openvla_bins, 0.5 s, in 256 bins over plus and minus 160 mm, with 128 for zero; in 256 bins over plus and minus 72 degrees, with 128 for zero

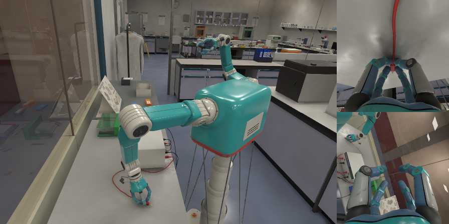R 200 -396 1295, -79 40 -47, -61 -61 51, 39, tips 0 -27 123, 26 0 123, 0 26 123, -26 0 123. L -118 422 994, 24 93 28, -33 -20 92, 14, tips 0 11 123, 11 0 124, 0 -16 123, -15 0 123. Base. Camera 813, 5 -91 -41

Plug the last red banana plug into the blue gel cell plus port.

128 128 128 128 128 128 81 128 128 128 128 128 128 128 128 128 128 128 128 129 115 121 128 128 128 0 128 113 119 108 128 113 128 148 113 148 128 112 128 128 128
